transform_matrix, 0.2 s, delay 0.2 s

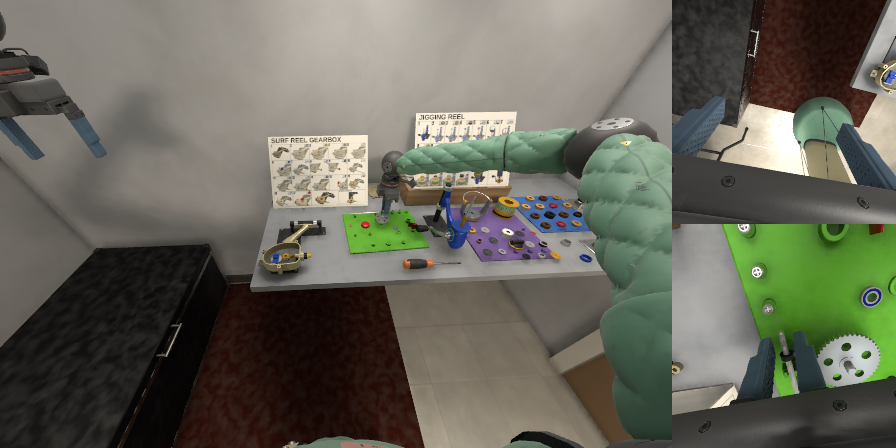R 876 -264 837, 0 0 -100, -100 -4 0, 20. L 603 498 1233, 0 0 -100, 0 -100 0, 110. Base. Head -4 41. Camera 129 -4 1426, 75 -5 -66, -7 -100 0
right matrix: 0.037 -0.999 0.000 0.876 -0.999 -0.037 0.004 -0.264 -0.004 0.000 -1.000 0.837; gripper: 0.020
left matrix: 1.000 0.000 -0.001 0.603 0.000 -1.000 0.000 0.498 -0.001 0.000 -1.000 1.233; gripper: 0.110
base: 0.000 0.000 0.000
head: -0.070 0.724

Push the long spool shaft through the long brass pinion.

right matrix: 0.037 -0.999 0.001 0.875 -0.999 -0.037 0.003 -0.264 -0.003 -0.001 -1.000 0.832
left matrix: 1.000 0.000 0.000 0.603 0.000 -1.000 0.000 0.499 0.000 0.000 -1.000 1.233
